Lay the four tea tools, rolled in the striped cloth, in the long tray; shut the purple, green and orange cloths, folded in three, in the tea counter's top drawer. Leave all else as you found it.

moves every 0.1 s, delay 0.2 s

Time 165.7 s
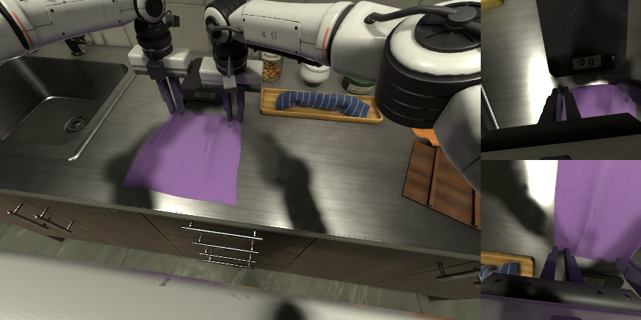C555 R497607363502599514401500515015e544529298 L456607370500600500599500485013e411531311 E508555

hold
R501504500499500499497 L499503500500500500497
L499503500
R500504500500500500497 L499503500500500500497
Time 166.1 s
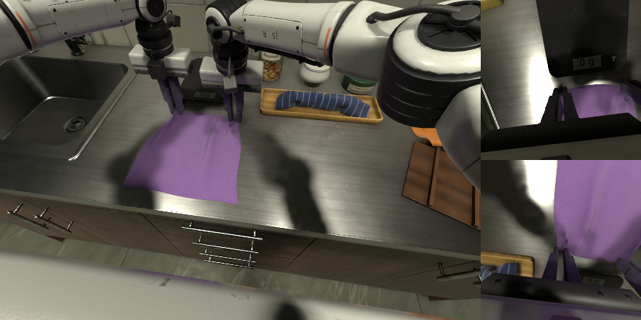C555 R497607363502599514401500515010e544529298 L456607371500600500599500485005e411531311 E508555

hold
R501504500500500500497
hold
hold
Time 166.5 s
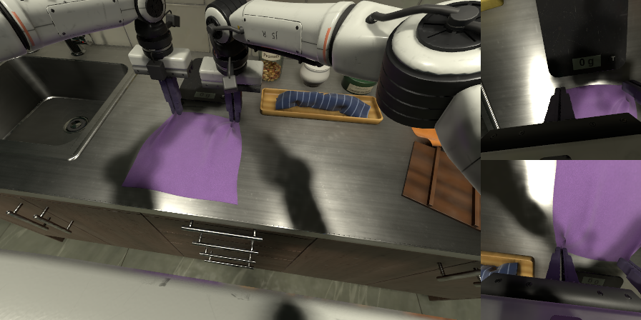C555 R497607363502599514401500515002e544528298 L456607370500600500599500485002e411531311 E508555

L499503500500500500508
R501503499
R501502499500500499508 L499501500
R501499498 L499498498501500500500
R500495496 L498494497502499500500
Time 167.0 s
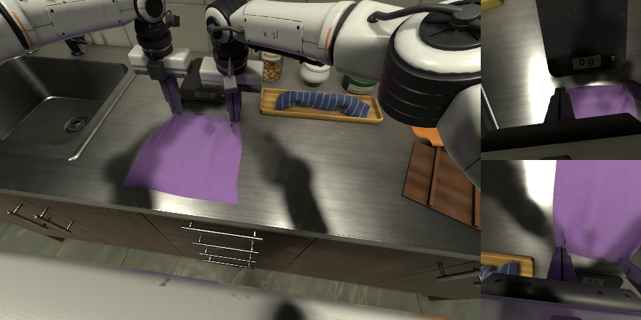C555 R497607363502599515401500515002e545528298 L456607370500600500599500485002e411531311 E508555

R500490495501500500500 L498490496503499500500
R500487493 L498487494503500500500
R500486491502500499500 L497486492504500500500
R500486490503500499500 L497486490506500500500
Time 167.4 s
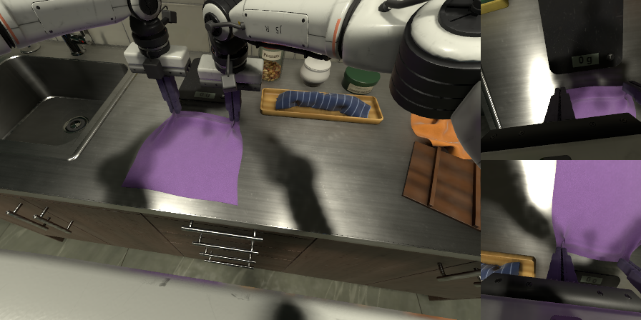C555 R497603360502599516401500514002e548524298 L455604368501600504599500486002e406529309 E508555

R499487488504500499500 L496487488507500499500
R499488486504500499500 L496487486507500499500
R499488484505500499500 L496488485508500499500
R499489483505500499500 L496489484508500499500
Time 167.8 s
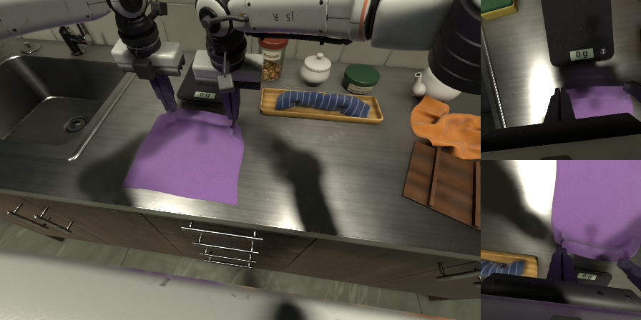C555 R496597355503598522401500514002e553517297 L454597363502599514599500486002e397526303 E508555

R499491483506500498500 L496490483508500499500e481493484
R499493482506500498500 L496492483508500500500
R499495481507500498500 L496495482509500500500
R500498482508500498500 L496498481510500499500
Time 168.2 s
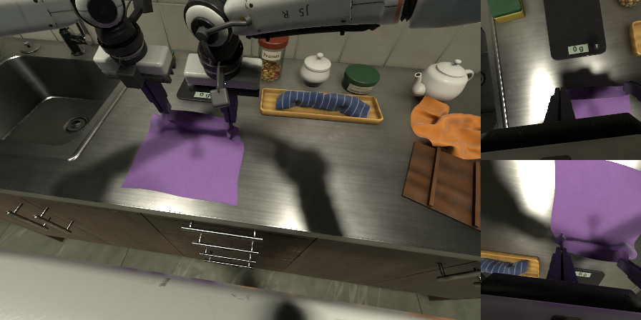C555 R495593348504595531401500514002e557509295 L453593356504596527599500485002e388524296 E508555

R499500482508500498500 L496500481511499499500
R499502481509501498500 L496502482511499499500
R499505482509501498500 L496505483510500499500
R499507485508500498500 L496507485509500499500
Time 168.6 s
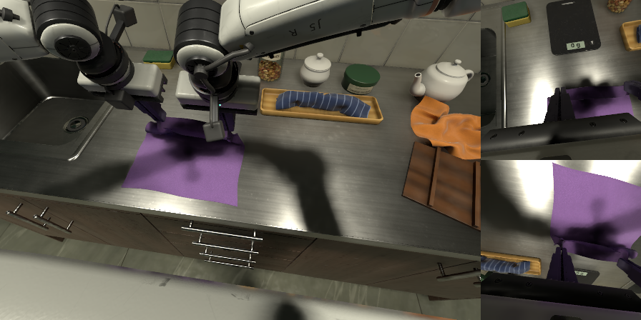C555 R493593339506589545401500514002e556502292 L452593347506589544599500486002e380526288 E508555

R499508487506500498500 L496508487507500500500
R500510489505500499500 L497509489506500500500
R500511491505501499500 L497511491505500500500
R500511491505501499500 L497512492505499500500
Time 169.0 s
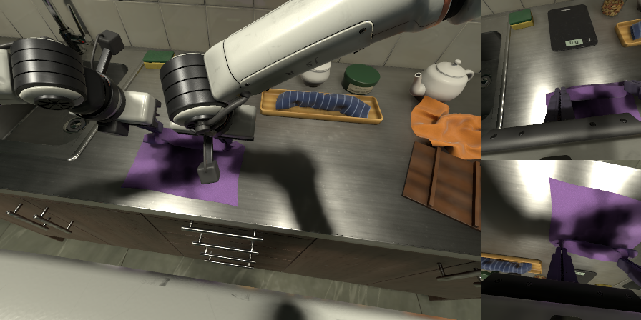C555 R493596334507585552401500514002e552500291 L451596342508584553599500485002e375530282 E508555

R500512491505500498500 L496513492505499500500
R500513492505500498500e490510503 L497513493505500500500
R500512493505501499500e494516506 L497512493505500500500
R500511493504500499500e495516506 L497511494504499500500
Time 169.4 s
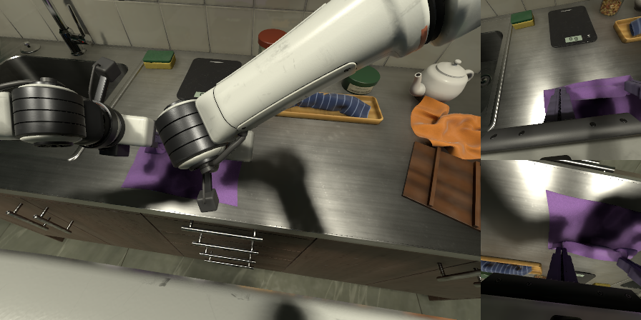C555 R492601330508580560401500514002e547502291 L451601338509580560599500485002e373533279 E508555

R500508495503500499500e497514505 L497508496503499500500
R501506497502501499500e498512504 L497506498502500500500
R501504498501501499500e499509503 L498504499
hold
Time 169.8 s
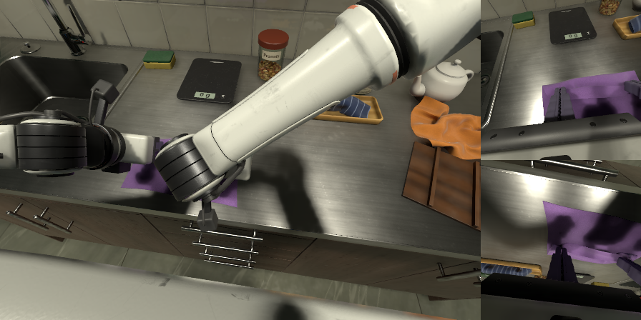C555 R492604328509577563401500514002e546508294 L450604336510577563599500485002e372535277 E508555

L498501500500499501500
hold
hold
R501501498 L498500500499500501500
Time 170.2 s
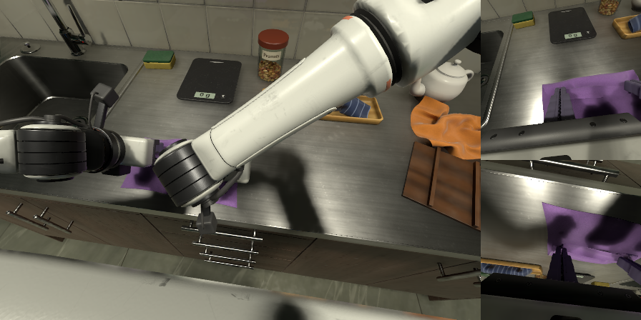C555 R492604328509577564401500514002e546509294 L450604336510577563599500485002e372536277 E508555

R501499497498500500500 L498498498498500501500
R500496496496500500500 L498495497497499501500
R500492494495500500500 L497493495495499501500
R500489492493501500500 L498489493494500502500
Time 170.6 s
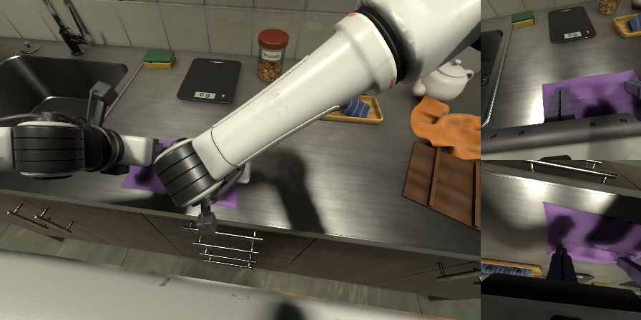C555 R492603327508578562401500514002e548508294 L450603335509578562599500486002e372535277 E508555

R499487490492501500500 L497486490492500502500
R499486488491500500500 L497486488491499502500
R498486486490500501500 L497486486490499502500
R498487483487501501500 L497487483487500503500
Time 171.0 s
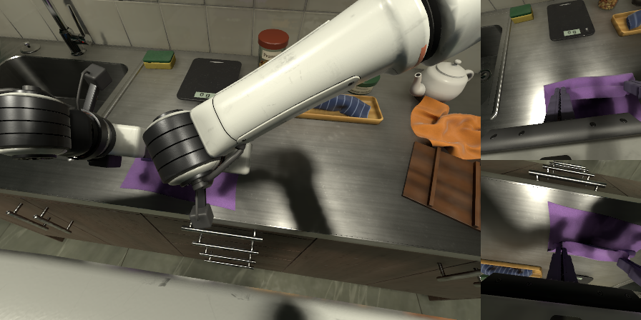C555 R491598322508585552401500514002e552505293 L449598330508585553599500486002e372532277 E508555

R498487480484501502500 L497488481484500503500
R497489479484500502500 L497489480483500503500
R498490480485500502500 L496490480484500503500
R498492482487500501500 L497491482487500502500
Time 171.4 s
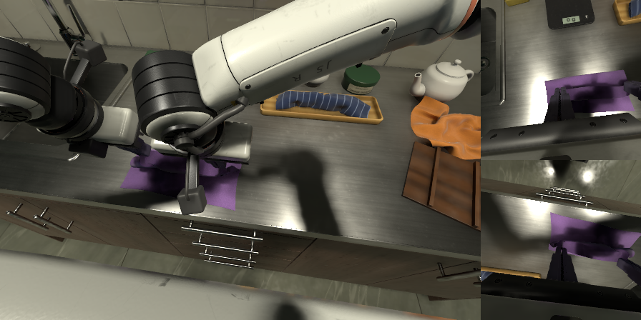C555 R490592314505594533401500514002e558505293 L448592322505594534599500486002e373527278 E508555

R499494486490500501500 L498493486490500502500e503491504
R499496490493500500500 L498496490493500502500
R499497495496500500500 L498497494495500501500
R500499498498500500500
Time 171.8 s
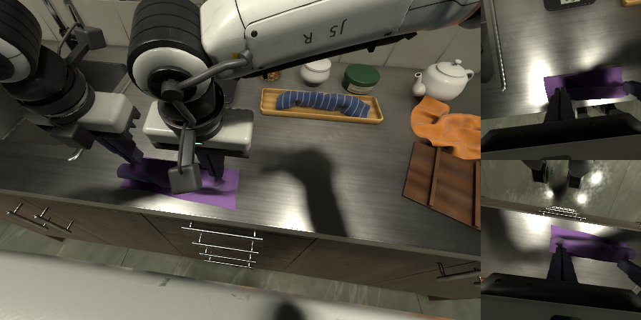C555 R489589308503598518401500514002e560506294 L447589316502598519599500486002e374524280 E508555

hold
L500500500
hold
hold
R501502501 L500502501
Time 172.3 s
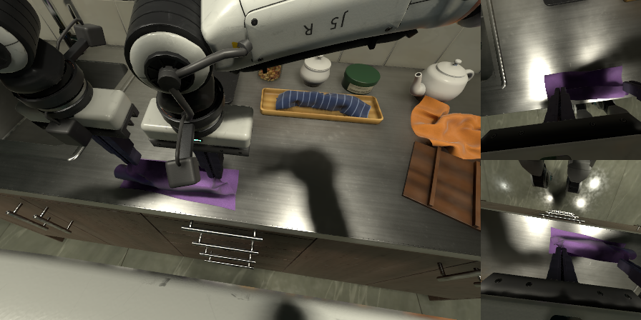C555 R489589307503599517401500514002e560507294 L447588315503599517599500486002e374524280 E508555

R501504502499500500500 L500504502499500501500
R501508504498500500500 L500508504498500501500
R501511505498500500500 L500512506498500500500
R501515507497500500500 L500514507497500500500
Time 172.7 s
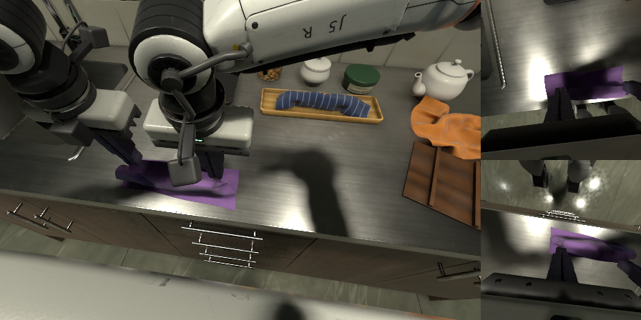C555 R489590308503599515401500514002e561508295 L448590316502599515599500485002e375524281 E508555

R501517508496500500500 L500516508497500501500
R502516509496500501500 L501516509496500501500
R502514509496500501500 L501514510496500501500
R502513510495500500500 L501512510496500501500
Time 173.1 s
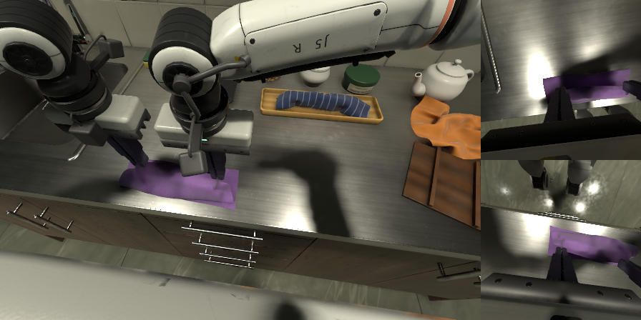C555 R489597312502599510401500514002e561513296 L448597319501600510599500485002e378526285 E508555

R502512510495500500500 L501511510496499501500
R502511510496500500500 L500510510496500501500
R502510510496500501500 L500510509496500501500
R502509507 L500509508497500501500
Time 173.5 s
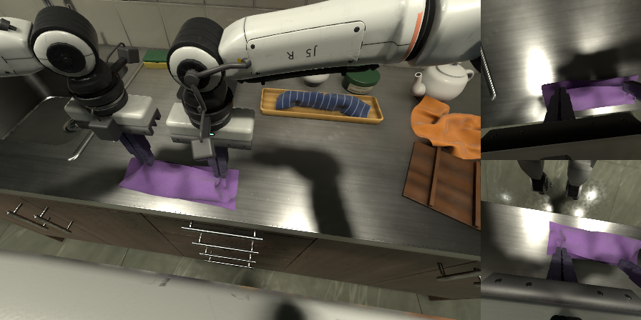C555 R490602316501600503401501514002e561519297 L449602324500600503599500486002e381527289 E508555

R502508506498501500500 L500509506
R501507504 L500507503
R501505502 L499505502500500500500
R501504500 L499503501
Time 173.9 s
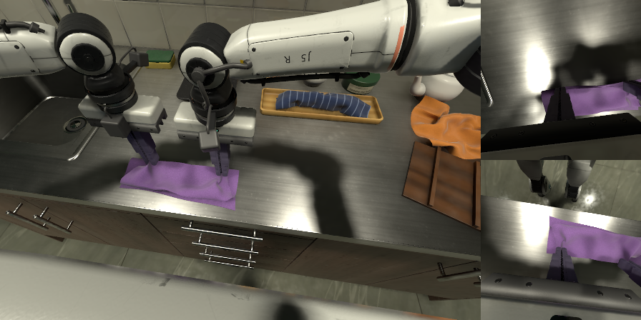C555 R490606318500600499401500515002e561522298 L449606326500600500599500486002e383529292 E508555

L499502501
hold
R501501500
hold
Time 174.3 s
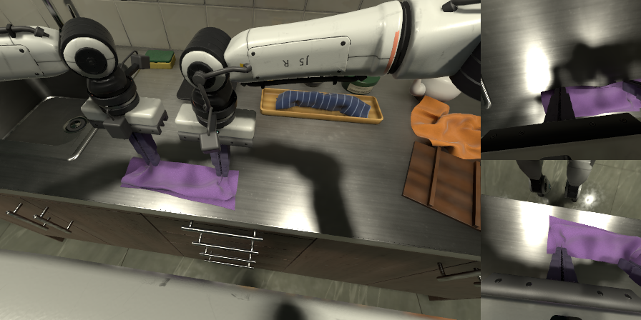C555 R490607319500600499401500514002e561523298 L449607326500600500599500485002e383529292 E508555

L499500500
R501501500
R501502500 L499501500
R501503500 L499502501
L499502501
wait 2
R502503500500500499539 L498502500500500500539
R504503500 L496502501
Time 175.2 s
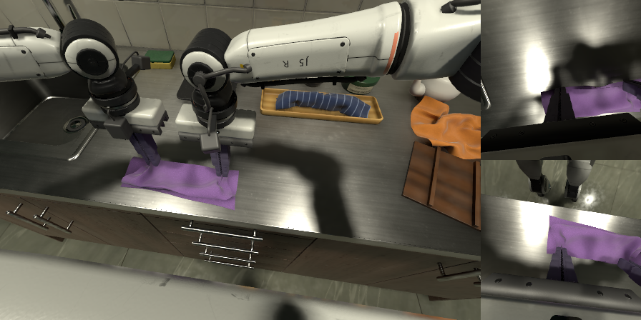C555 R490607319500600499401500515002e561523298 L449607327500600500599500485002e383529292 E508555

R506502499 L493501501
R509502499 L491502501
R508502499 L491502501
R507502499 L492501501
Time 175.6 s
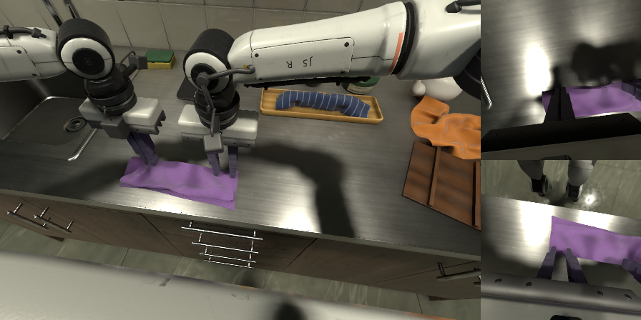C555 R492607318500600499401500515041e562522298 L447607327500600499599500486002e382529291 E508555

R506502499 L492501501
R504501500 L494502501
R503501500
L499502500
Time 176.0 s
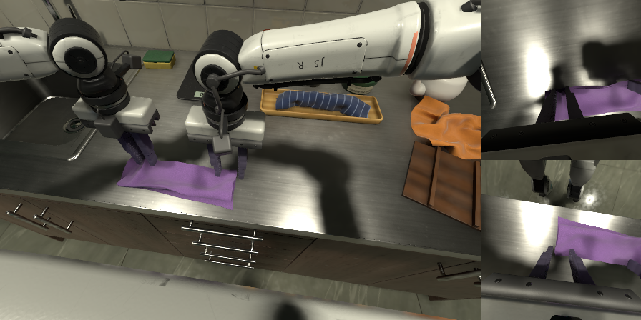C555 R495607318500600500401500515042e565522298 L444607327500600500599500486041e381530289 E508555

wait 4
R500500500 L499500500
R500497500 L499498500e501494500
R500493500 L499494500e500493499
R501489500 L500488501e498496498
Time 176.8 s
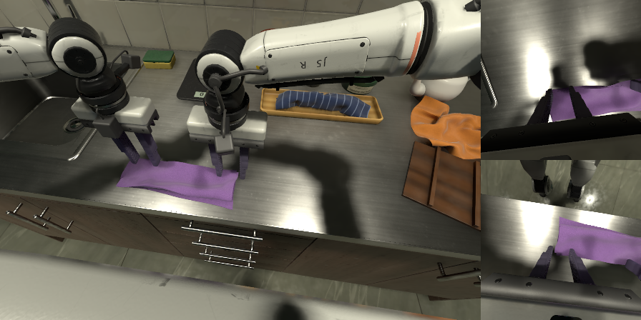C555 R495607318501600499401501515041e565522298 L444607327500600499599500486041e381528289 E508555

R507484499 L499480503
R515482497 L498476506500499500500
R525483495500503500500 L499480506500497500500
R534485494500507500500 L499486505500496500500
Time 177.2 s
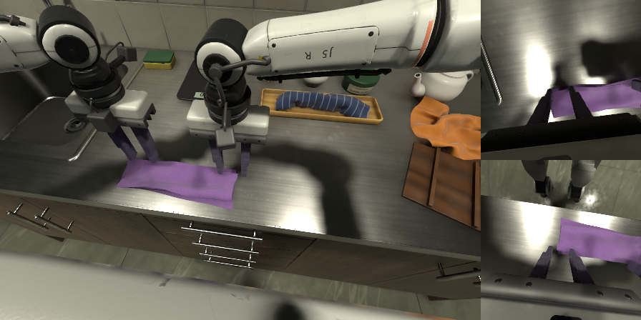C555 R499601317501600500401501514041e569519297 L444599328500600500599500486041e380527288 E508555

R542487492500509500500 L499489505500495501500
R548487490500510500500e544487482 L499490505500495501500
R552487490499510500500 L499490505500495500500
R553487490499509499500 L498490505500495500500
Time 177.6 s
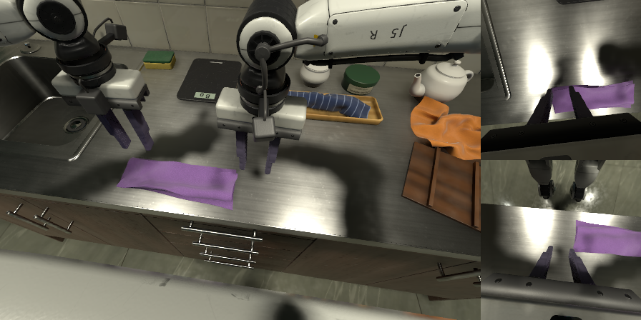C555 R513595314500600500403500525041e587513291 L443594330500600500600500492041e381525289 E508555

R552488490499509499500 L499489506500495500500
R552488490499509499500 L499488507500494500500
R553487490499509499500 L498488507500494500500
R552487490499509499500 L498489507500495500500
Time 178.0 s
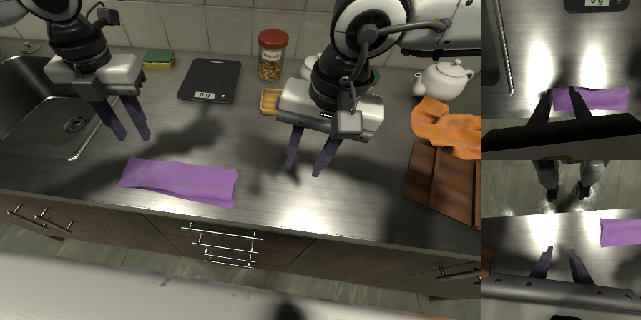C555 R536589310500600500408500538041e607511278 L443589333500600500600500500041e382523289 E508555

R552487490500509499500e534501460 L499489507500495500500e503492502
R553487490500509499500e531502458 L499489506500495500500
R553488490499510500500e528506458 L499489506500495501500
R552488490499510499500 L499490505500495501500
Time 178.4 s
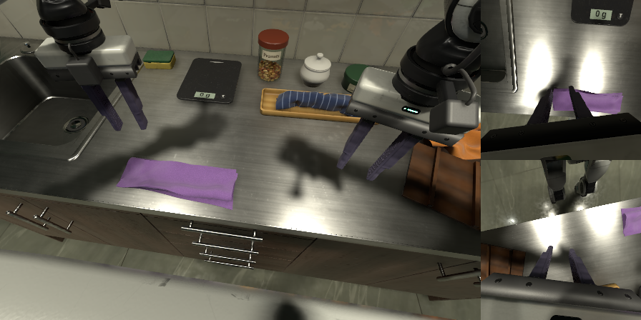C555 R559583305500600500414500551041e622512260 L442584336500600500600500508041e383521290 E508555

R552488490499509499500 L499492505500495500500
R552489490500509499500 L498493505500495500500
R553493489500510499500 L499492505500495500500
R553498489499510499500 L499493504500496500500
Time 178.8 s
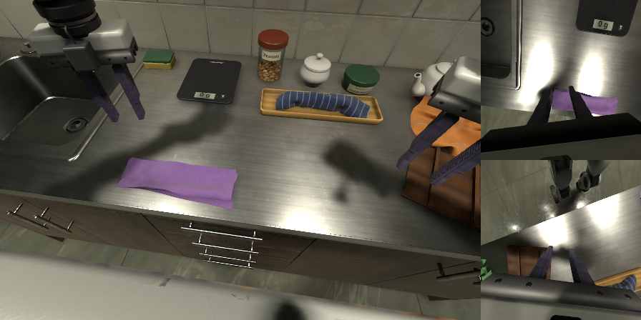C555 R582578301499600500422500563041e632518242 L441580338500600499599500516041e384519291 E508555

R553503489499510499500 L499494504
R552506488500510499500 L499494503
R552509487500511499500 L500495502
R553511487500511499500 L500496502
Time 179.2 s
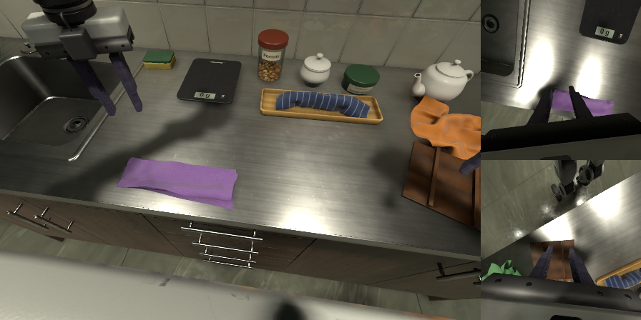C555 R605578295499600500433500574041e636526227 L441577340500600499598500521041e385518291 E508555

R552512488500511499500 L500497502
R552512487499511499500 L500498501
R552512487499510499500
R552512487500510498500
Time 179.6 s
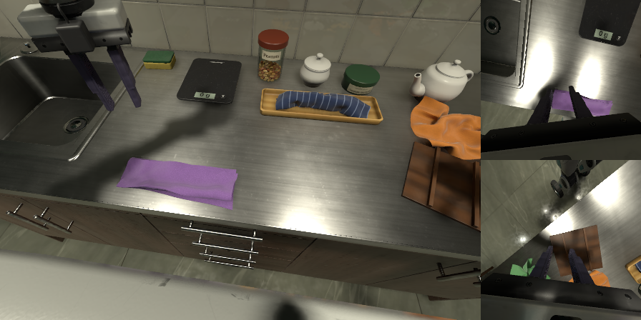C555 R627583290499600500446500584041e636532216 L441576341500600499598500520041e385518292 E508555

R552512487500511498500
R551512487500511499500 L499500500
R550511488500510499500
R547510489500510499500 L500499500
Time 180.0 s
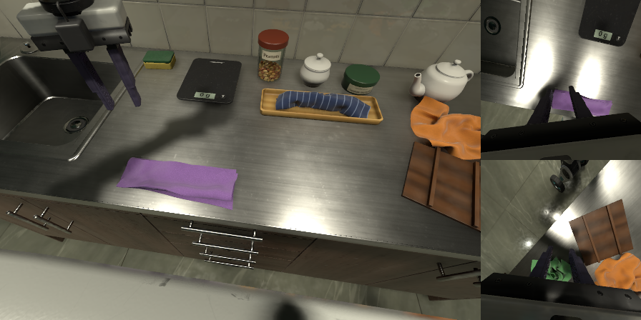C555 R653589283499600499462501592041e636535211 L441575341500600499598500520041e385518292 E508555

R539509491501508499500
R530507494501506499500
R520504496500504499500
R512502498500502498500
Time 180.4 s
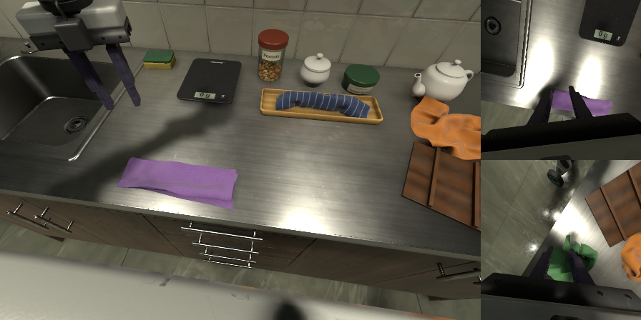C555 R668592278499600500473500596041e636534212 L441575341500600499598500520041e385518292 E508555

R506501499500501499500
hold
hold
hold
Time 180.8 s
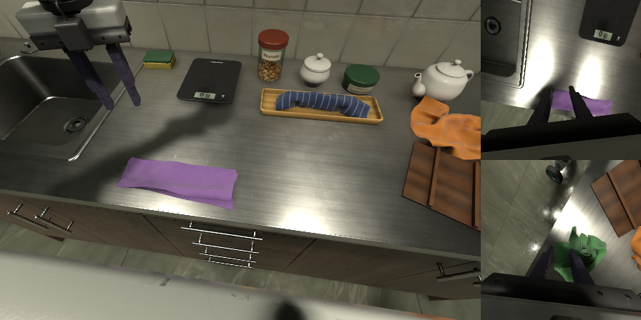C555 R673593277500600500476500597041e636534213 L441575341500600499598500520041e385518292 E508555

hold
E499500
E483495
E454488
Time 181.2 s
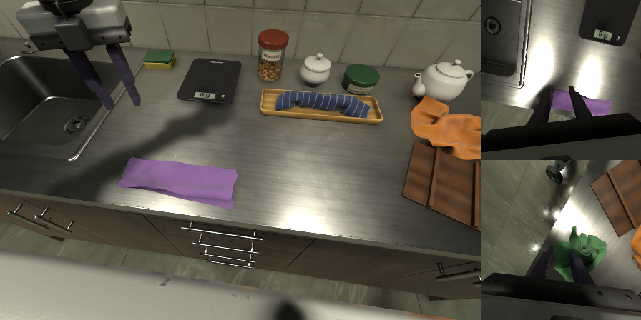C555 R673593278500600500476500597041e636534213 L441575341500600499598500520041e385518292 E508555

E420478
E391471
E375466
E375466
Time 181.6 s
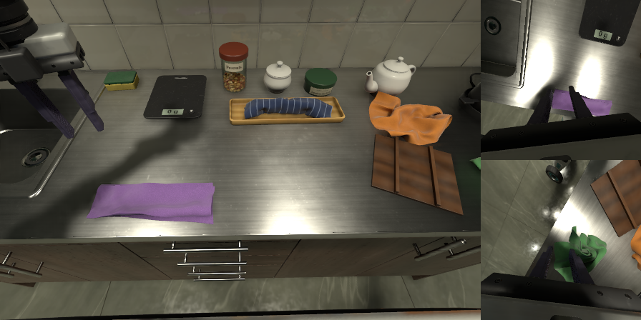C551 R654594323500600500450500586041e637535251 L414576319500600499588500547041e374519256 E492551

E392470
E423479
hold
hold
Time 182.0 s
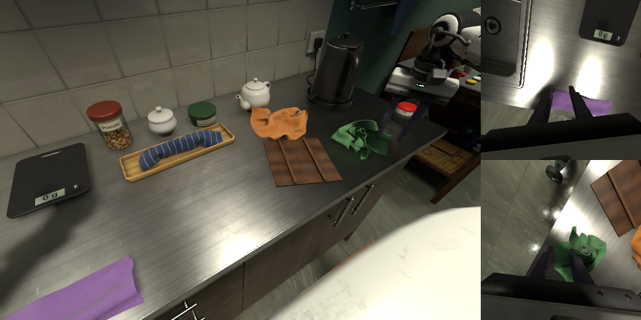C543 R595597383500600500415500553041e613538311 L384579267500600499556500583041e378521193 E464543

hold
hold
hold
hold
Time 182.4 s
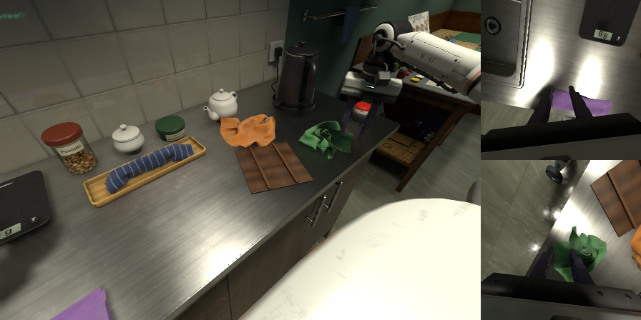C542 R585597389500600500412500547041e608538318 L382579259500600499551500586041e381522185 E460542

hold
R499502500500499500500
R499504499500497500500
R498508499500493500500
R498511499500490500500
R497515498500488500500
R497517497500487500500
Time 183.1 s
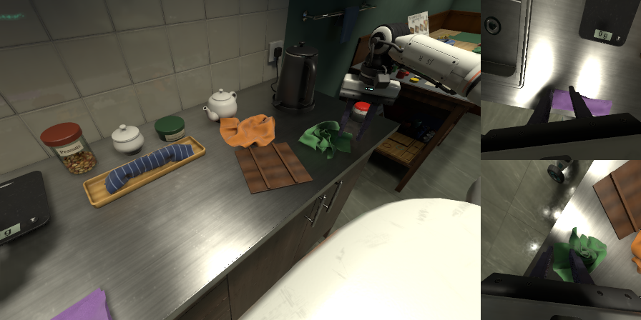C542 R584600389501600500408501539041e608538318 L382579259500600499551500586041e381522185 E460542

R498515498500491500500
R499511499
R499510499
R499509499
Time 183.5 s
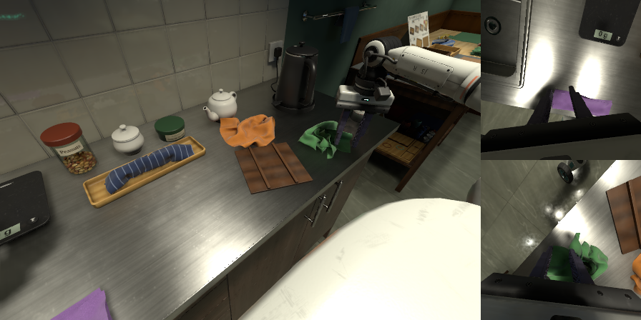C542 R583607388501600500404501526041e608538317 L382579259500600499551500586041e381522185 E460542

R500508500
R500507500
R500505500
hold
